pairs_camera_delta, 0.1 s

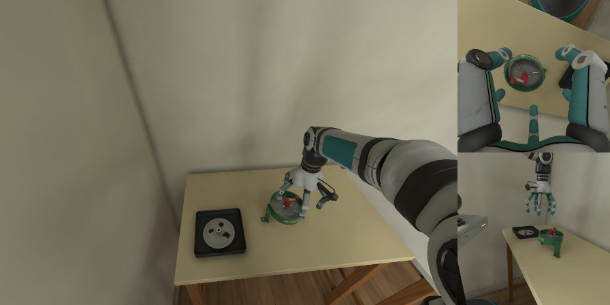R 253 162 658, 0 79 62, -87 -31 39, 120, tips 0 -68 146, 64 -21 147, 40 55 147, -40 55 147, -64 -21 147. Base. Camera 782, 0 -79 -62

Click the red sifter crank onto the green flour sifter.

done
